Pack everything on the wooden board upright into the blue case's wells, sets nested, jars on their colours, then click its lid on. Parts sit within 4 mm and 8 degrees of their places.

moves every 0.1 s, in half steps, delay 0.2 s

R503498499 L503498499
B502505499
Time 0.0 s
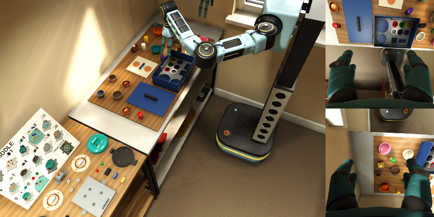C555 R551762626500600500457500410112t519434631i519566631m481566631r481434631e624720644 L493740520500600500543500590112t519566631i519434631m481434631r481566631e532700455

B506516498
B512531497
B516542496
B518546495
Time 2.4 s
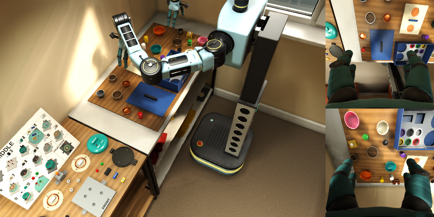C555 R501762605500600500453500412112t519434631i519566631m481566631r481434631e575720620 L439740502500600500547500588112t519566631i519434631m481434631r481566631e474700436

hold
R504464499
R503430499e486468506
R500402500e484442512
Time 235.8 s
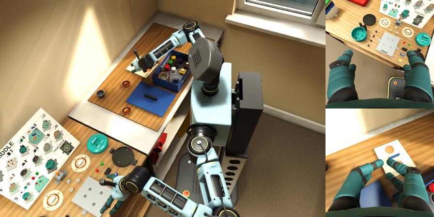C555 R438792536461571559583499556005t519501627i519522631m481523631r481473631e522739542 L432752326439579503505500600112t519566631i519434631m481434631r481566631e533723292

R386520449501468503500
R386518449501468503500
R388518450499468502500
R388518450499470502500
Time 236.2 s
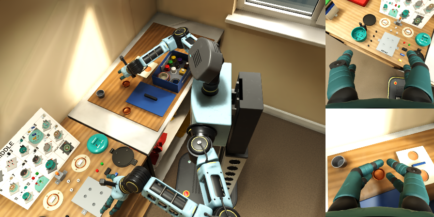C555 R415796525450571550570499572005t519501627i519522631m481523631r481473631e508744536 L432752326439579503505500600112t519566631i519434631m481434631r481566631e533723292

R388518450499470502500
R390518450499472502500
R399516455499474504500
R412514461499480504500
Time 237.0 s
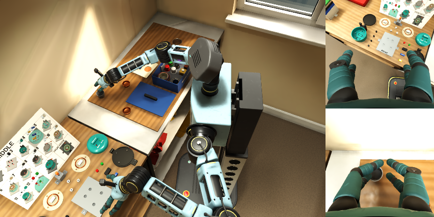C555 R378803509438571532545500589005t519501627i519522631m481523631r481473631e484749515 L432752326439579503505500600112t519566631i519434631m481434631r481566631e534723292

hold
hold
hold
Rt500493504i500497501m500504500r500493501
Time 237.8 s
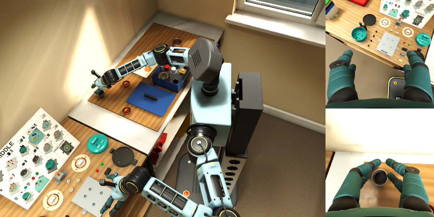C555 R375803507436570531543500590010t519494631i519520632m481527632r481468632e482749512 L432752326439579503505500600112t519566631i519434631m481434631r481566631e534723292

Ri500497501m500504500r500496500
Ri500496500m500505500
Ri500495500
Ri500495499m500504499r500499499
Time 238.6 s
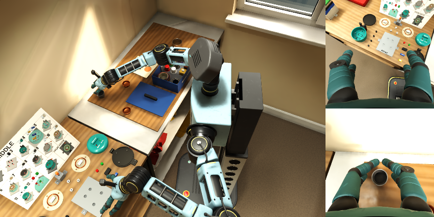C555 R375803507436570531543500590003t519492631i519512632m481536631r481462631e482749512 L432752326439579503505500600112t519566631i519434631m481434631r481566631e534723292

R502502501
R502518501
R502538501498498499500
R502550501
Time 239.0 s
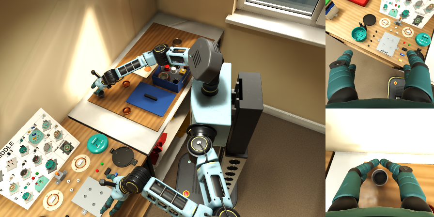C555 R375804507436570531543500590000t519492631i519508631m481538631r481462631e482749512 L432752326439579503505500600112t519566631i519434631m481434631r481566631e534723292

R502552501
R502542501
R502532501
hold
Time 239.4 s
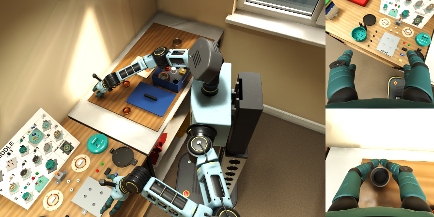C555 R375812507436571530542500591000t519492631i519508631m481538631r481462631e482752509 L432752326439579503505500600112t519566631i519434631m481434631r481566631e534723292

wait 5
R503498503
hold
hold
hold
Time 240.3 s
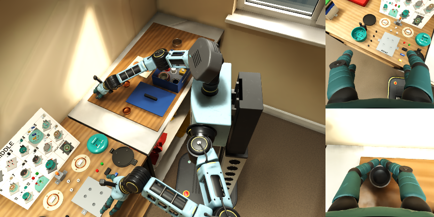C555 R375815507436571530542500591000t519492631i519508631m481538631r481462631e482753507 L432752326439579503505500600112t519566631i519434631m481434631r481566631e534723292

Rm500493500r500506500
hold
Rm500493500r500506500
Rm500494500r500505500
Rm500493499r500505500
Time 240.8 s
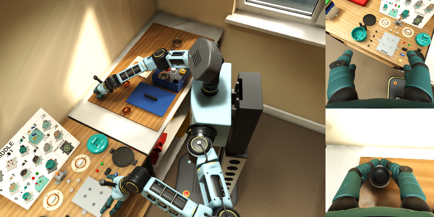C555 R375815507436571530542500591000t519492631i519508631m481534631r481465631e482753507 L432752326439579503505500600112t519566631i519434631m481434631r481566631e534723292

Rr500505500
hold
hold
Rr500506499
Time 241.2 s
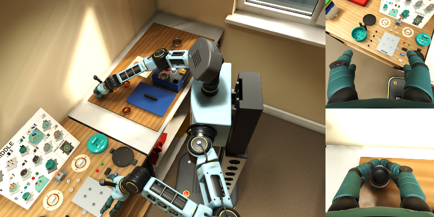C555 R375815507436571530542500591000t519492631i519508631m481532631r481466631e482753507 L432752326439579503505500600112t519566631i519434631m481434631r481566631e534723292

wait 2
R502466501500498500500
R504430501500494500500
R509392505500488500500
R523378507500484500500
R551384516500482500500
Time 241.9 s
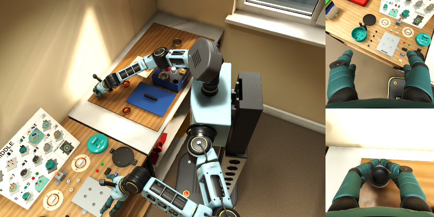C555 R375810507436571529541500591000t519492631i519508631m481531631r481466631e482752510 L432752326439579503505500600112t519566631i519434631m481434631r481566631e534723292

R581406523500480500500
R608438530498480499500
R625468535498478499500
R635490537498478499500
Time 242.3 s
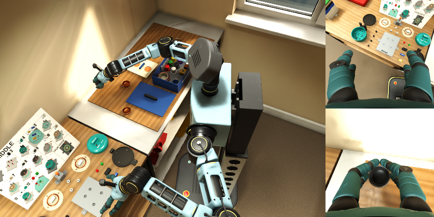C555 R382791509433570523532500595000t519492631i519508631m481531631r481466631e491744524 L432752326439579504505500600112t519566631i519434631m481434631r481566631e534723292

R637498537501476498500
R638500535499476497500
R636500535499476497500
R638500535498476499500
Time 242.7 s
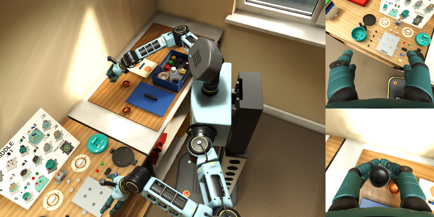C555 R404787515430570514519500598000t519492631i519508631m481531631r481466631e512740539 L432752326439579504505500600112t519566631i519434631m481434631r481566631e534723292

R637502537500476500500
R637500537501476498500
R638502535499476497500e638440483
R638502535499478497500
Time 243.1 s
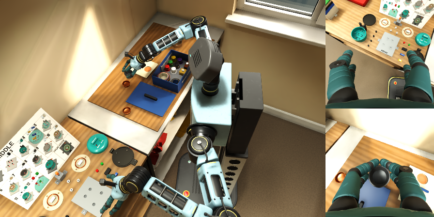C555 R427787522429570504505500600000t519492631i519508631m481531631r481466631e537731544 L432752326439579504505500600112t519566631i519434631m481434631r481566631e533723292

R636502535498478499500
R635500537498478499500
R633500538500480500500e608458438
R619504536500484500500e602492438
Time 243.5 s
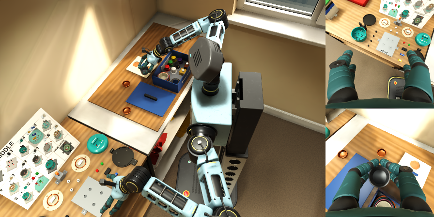C555 R451787528430571494491500600000t519492631i519508631m481531631r481466631e560720540 L432752326439579503505500600112t519566631i519434631m481434631r481566631e533723291

R598512527500486500500e589522444
R566522517498490499500e551530466
R535530509498492499500e523524486
R513524504
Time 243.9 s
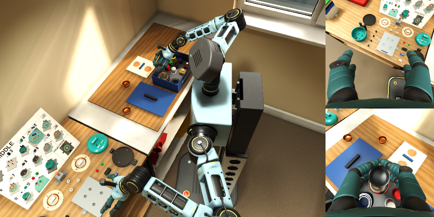C555 R472788533431571487481499598000t519492631i519508631m481531631r481466631e578716530 L432751326439579503505500600112t519566631i519434631m481434631r481566631e533723291

hold
R502504501
hold
hold
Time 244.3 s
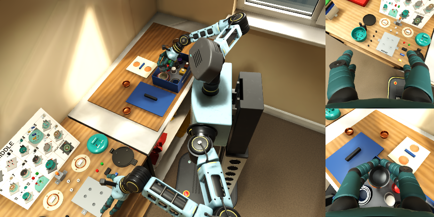C555 R476792534431571484477500597000t519492631i519508631m481531631r481466631e581719528 L432751326439579503505500600112t519566631i519434631m481434631r481566631e533723291

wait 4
R501500498
hold
hold
R500500500
hold
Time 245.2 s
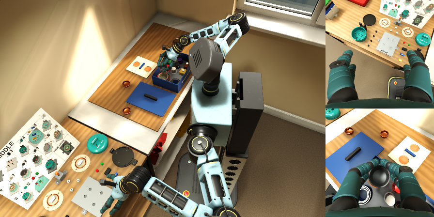C555 R477792534431571484477500597000t519492631i519508631m481531631r481466631e581719528 L432751326439579503505500600112t519566631i519434631m481434631r481566631e533723291

hold
R500514500
R500528500502498501500
R500546500
R500552500
R502550501
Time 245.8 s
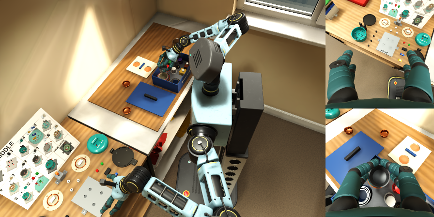C555 R476794534431571484477500597000t519492631i519508631m481531631r481466631e580720529 L432751326439579503505500600112t519566631i519434631m481434631r481566631e533723291

R501540498
R503534499
R503530499
R502528501
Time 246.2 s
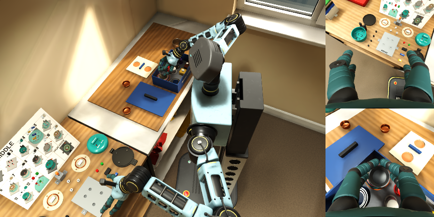C555 R476803534431571484476500597000t519492631i519508631m481531631r481466631e578723531 L432751326439579503505500600112t519566631i519434631m481434631r481566631e533723291

R500524500
R500516500
R502508501
hold
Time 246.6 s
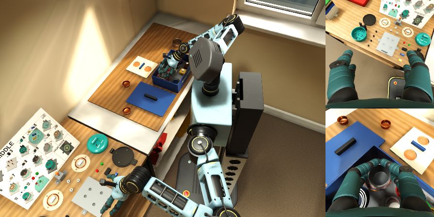C555 R476808534431571484476499597000t519492631i519508631m481531631r481467631e576725533 L432751326439579503505500600112t519566631i519434631m481434631r481566631e533723291

hold
R502494501499502502500
R501488503497502503500
R503486503493504508500
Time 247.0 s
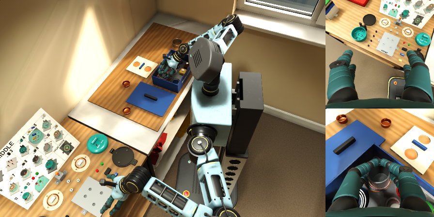C555 R476809534431571484476499597000t519492631i519508631m481530631r481467631e575725533 L432752326439579503505500600112t519566631i519434631m481434631r481566631e533723291

R502488501490506512500
R503492497488508517500
R502494494488510519500
R500496494487510521500
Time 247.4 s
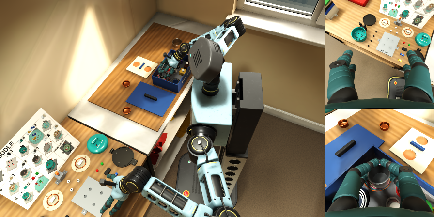C555 R477807535428568483479502598000t519492631i519508631m481530631r481467631e579728531 L432751326439579503505500600112t519566631i519434631m481434631r481566631e533723291

R499498491487510521500
R500502494489508522500
R502504494490508520500
R503504497492508518500
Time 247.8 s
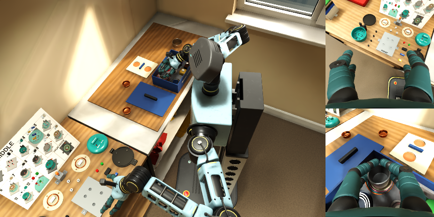C555 R476806534420557483484507598000t519492631i519508631m481530631r481467631e585737525 L432751326439579503505500600112t519566631i519434631m481434631r481566631e533723291

R503504497493506515500
R503506499497504510500
R500508500498502506500
R500508500
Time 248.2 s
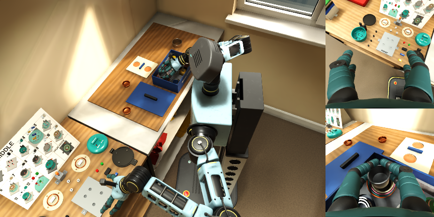C555 R476806533413547484488511599000t519492631i519508631m481530631r481467631e589747518 L432751326439579503505500600112t519566631i519434631m481434631r481566631e533723291

hold
hold
hold
hold
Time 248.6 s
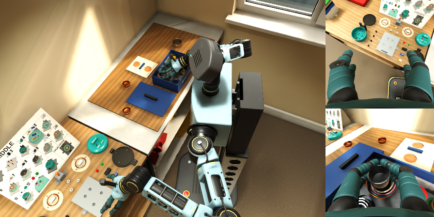C555 R476807533412544485488511599000t519492631i519508631m481530631r481467631e589750516 L432751326439579503505500600112t519566631i519434631m481434631r481566631e533723291

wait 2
Rm500505500r500495500
Rm500506500r500494500
Rm500506500r500493500
Rm500503500r500498500
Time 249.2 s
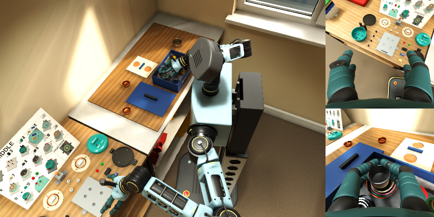C555 R476807533412544485488511599000t519492631i519508631m481532631r481465631e589750516 L432751326439579503505500600112t519566631i519434631m481434631r481566631e533723291

Rm500499500r500501500
hold
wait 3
R504488501501496492500
R510480503502492482500
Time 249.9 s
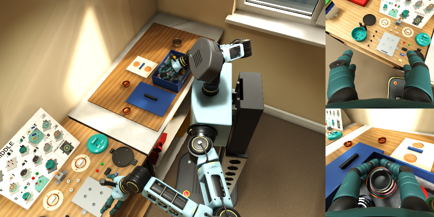C555 R476807533412544485488511599000t519492631i519508631m481534631r481463631e589750516 L432751326439579503505500600112t519566631i519434631m481434631r481566631e533723291

R519480500503486470500
R526488498505482464500
R531496495506480460500
R535500496506480460500
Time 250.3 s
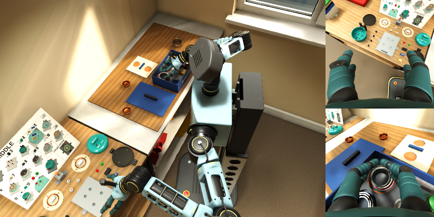C555 R479805533419555481484511598000t519492631i519508631m481534631r481463631e588741521 L432751326439579503505500600112t519566631i519434631m481434631r481566631e533723291

R535502494508480461500
R535504494510482461500
R527510496513484466500
R514518496511486472500
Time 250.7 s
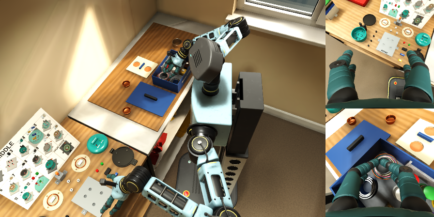C555 R485805532437573475475512596000t519492631i519508631m481534631r481463631e583725527 L432751326439579503505500600112t519566631i519434631m481434631r481566631e533723292

R505524497508490482500
R501526498503494490500
R497520497
R493512496
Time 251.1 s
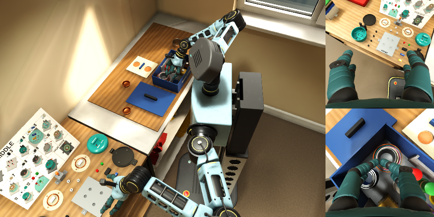C555 R488809531451584475469510595000t519492631i519508631m481534631r481463631e576718532 L432751326439579503505500600112t519566631i519434631m481434631r481566631e533723291

R492504493
R492502493
hold
hold
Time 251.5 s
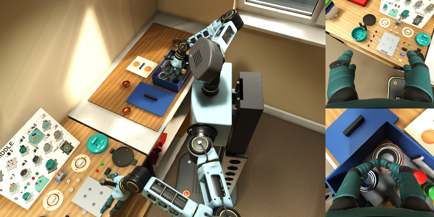C555 R487811531452584475469511594000t519492631i519508631m481534631r481463631e573719533 L432751326439579503505500600112t519566631i519434631m481434631r481566631e533723291

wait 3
Rm500501500
hold
hold
R497472501500506500500
R495444503500514500500e525482481
R488424513501526503500
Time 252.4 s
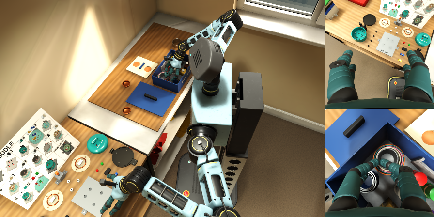C555 R486811530452584475469510595000t519492631i519508631m481534631r481463631e573719534 L432751326439579503505500600112t519566631i519434631m481434631r481566631e533723291

R479422525501536503500m500499500
R473432544501544504500
R468444561501548504500
R468460576503548505500
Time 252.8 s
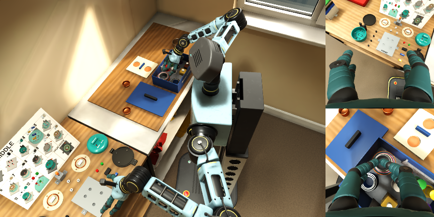C555 R484798533448584484485509598000t519492631i519508631m481534631r481463631e577714530 L432751326439579503505500600112t519566631i519434631m481434631r481566631e533723292

R468472586503548505500
R471484592503548505500
R474492595503548505500e467498519
R476498595505548504500e466504521
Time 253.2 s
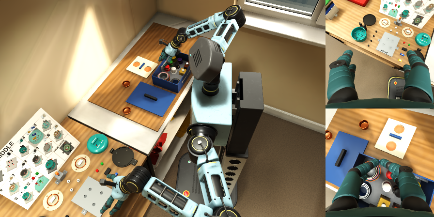C555 R478791547444583500514509599000t519492631i519508631m481534631r481463631e575710530 L432751326439579503505500600112t519566631i519434631m481434631r481566631e533723292

R478500596505548504500e468510521
R482500595505548504500e468514521
R487500594505550504500
R494500592506550502500
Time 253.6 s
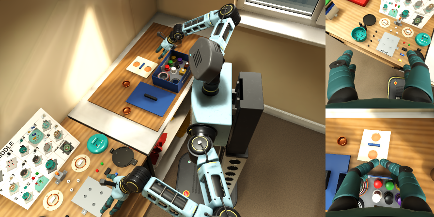C555 R473791564445581518541508591000t519492631i519508631m481534631r481463631e569710534 L432751326439579503505500600112t519566631i519434631m481434631r481566631e533723291

R498500592506550502500
R503500589506548502500
R508500587506548502500
R514500580506548500500
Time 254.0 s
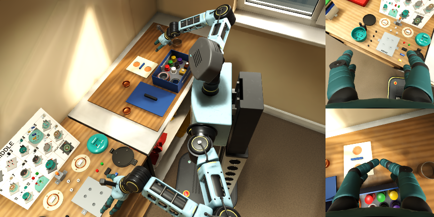C555 R472791578450580533563507577000t519492631i519508631m481534631r481463631e564713537 L432751326439579503505500600112t519566631i519434631m481434631r481566631e533723292

R518500575506548500500
R524500570506548500500
R527500567506550500500
R533500561505550497500
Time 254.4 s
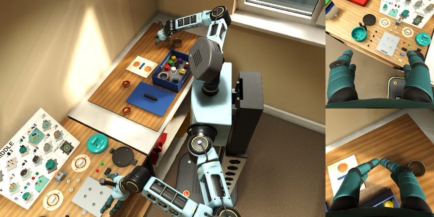C555 R474791595463579550584506554000t519492631i519508631m481534631r481463631e560717540 L432751326439579503505500600112t519566631i519434631m481434631r481566631e533723292

R537500556505548497500
R541500551505548497500
R540502544507548498500
R542500541507548498500
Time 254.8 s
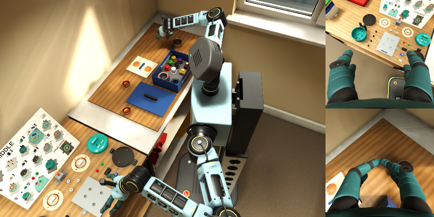C555 R480791606480577560596504527000t519492631i519508631m481534631r481463631e555720542 L432751326439579503505500600112t519566631i519434631m481434631r481566631e533723292

R544500535505548497500
R545498531505548497500
R546500527505548497500
R545500523505548497500
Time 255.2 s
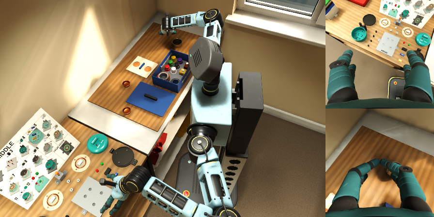C555 R486791613497576565600503502000t519492631i519508631m481534631r481463631e551723543 L432751326439579503505500600112t519566631i519434631m481434631r481566631e533723292

R543502522503548497500
R540506519503548497500
R539516517503548497500
R534530511503548497500
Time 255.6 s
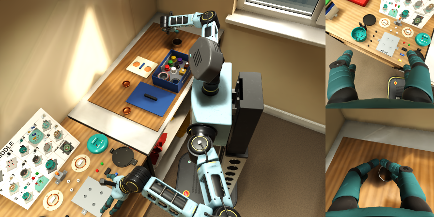C555 R496791618519574564595502469000t519492631i519508631m481534631r481463631e547726544 L432751326439579503505500600112t519566631i519434631m481434631r481566631e533723292

R529542507504548495500
R523552501504544495500
R516556495503540497500
R509548490503530499500
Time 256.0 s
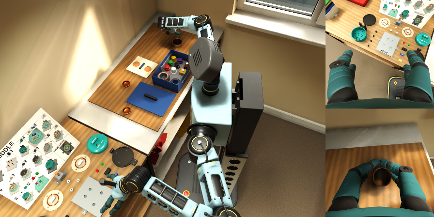C555 R501796620536573558584501446000t519492631i519508631m481534631r481463631e539732544 L432751326439579503505500600112t519566631i519434631m481434631r481566631e533723292

R506534489501520498500
R502518492501510498500
hold
hold
